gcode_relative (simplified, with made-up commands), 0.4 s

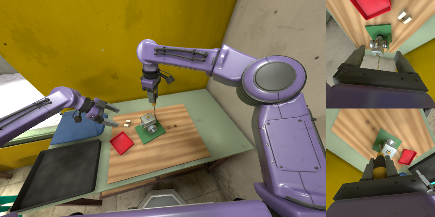R 532 16 278, 0 0 -100, -92 40 0, 30. L 487 212 198, 9 -64 -76, 99 14 0, 85. Base. Camera 129 -5 640, 67 -5 -74, -7 -100 0

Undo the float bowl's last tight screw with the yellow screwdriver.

T1 G91 G1 X0.2 Y-1.3 Z0.0 A0.0 B0.0 C-51.1 S0.0
